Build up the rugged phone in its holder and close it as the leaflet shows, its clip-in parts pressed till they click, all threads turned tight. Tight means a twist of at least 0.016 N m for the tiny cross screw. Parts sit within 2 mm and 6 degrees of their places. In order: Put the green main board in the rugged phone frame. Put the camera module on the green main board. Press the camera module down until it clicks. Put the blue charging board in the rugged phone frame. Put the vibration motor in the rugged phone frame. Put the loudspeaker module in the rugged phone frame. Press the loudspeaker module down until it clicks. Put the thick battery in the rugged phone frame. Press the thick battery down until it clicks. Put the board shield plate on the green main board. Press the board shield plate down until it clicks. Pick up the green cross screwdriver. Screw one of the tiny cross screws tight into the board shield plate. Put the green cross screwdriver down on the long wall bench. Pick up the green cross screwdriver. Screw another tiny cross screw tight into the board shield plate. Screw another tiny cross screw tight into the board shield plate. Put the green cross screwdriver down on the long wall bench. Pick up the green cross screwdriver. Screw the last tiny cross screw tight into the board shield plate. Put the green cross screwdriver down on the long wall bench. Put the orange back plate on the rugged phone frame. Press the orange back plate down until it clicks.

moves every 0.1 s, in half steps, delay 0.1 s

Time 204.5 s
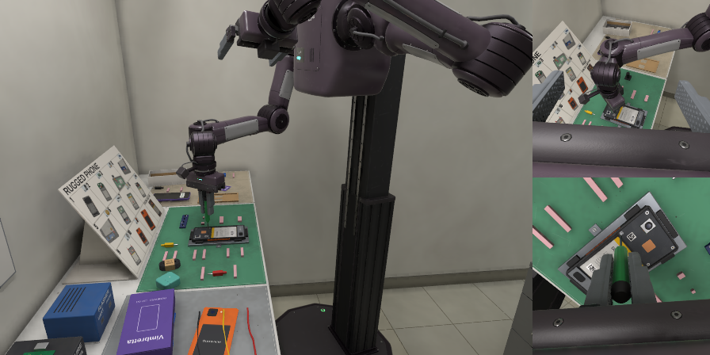C520 R455618489500600500405500530014e503556552 L489506451457545578590513542110e590506392

R499498504500404500500
R501500503500428500500e470488501
R499504504501456498500
R502504501501478498500
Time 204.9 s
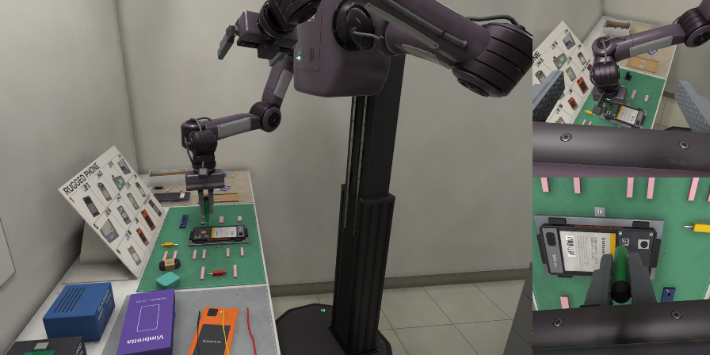C520 R455618489500600500405500468014e498554552 L489506451457545578590513542110e590506392

hold
hold
R501498503
R501498503499508502500
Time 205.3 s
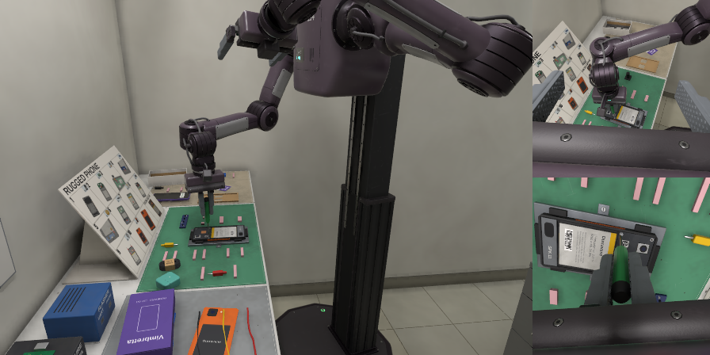C520 R455619489500600500407501463014e497554552 L489506451457545578590513542110e590506392

R500498504497540501500
R500500506498576499500e535512498
R503500503500592500500
R506498502499596502500
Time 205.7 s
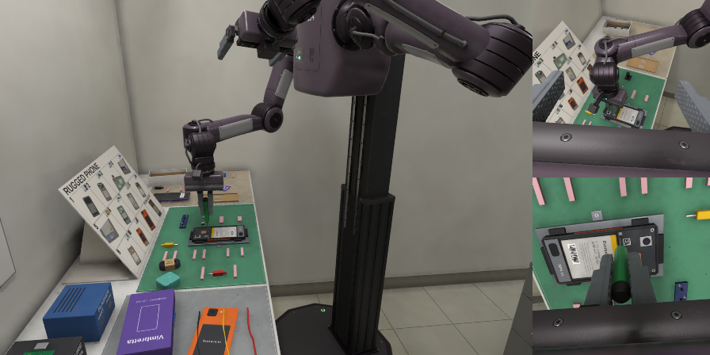C520 R455619489501600500401501511014e504556552 L489506451457545578590513541110e590506392

R503498503499596502500
R503498503500588500500
R502500501500552500500
R502506501500516500500
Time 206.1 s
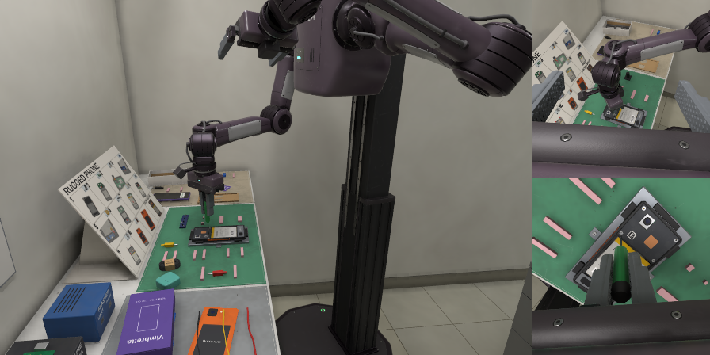C520 R455619489500600500424500566014e509558553 L489506451457545578590513542110e590506392

R499506502
R499506502
R501506503
R503506503
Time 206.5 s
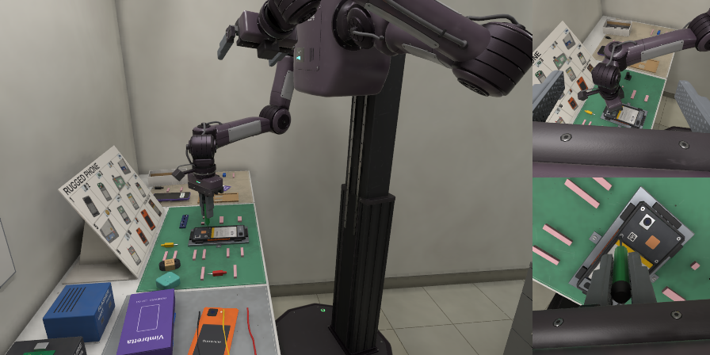C520 R455621489500600500425500566014e508558554 L489506451457545578590513542110e590506392

R503504503
R503502503500508500500
R503504503500546500500
R504504501500586500500
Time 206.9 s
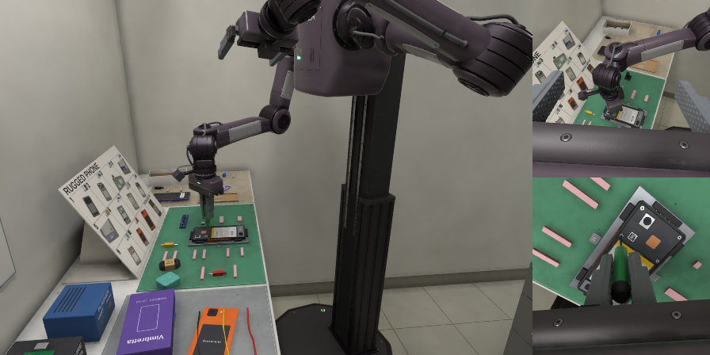C520 R455621489500600500436500577014e509558555 L489506451457545578590513542110e590506392

R505504504498604499500
R506504502498608499500
R504504501501608498500
R502504501501608498500
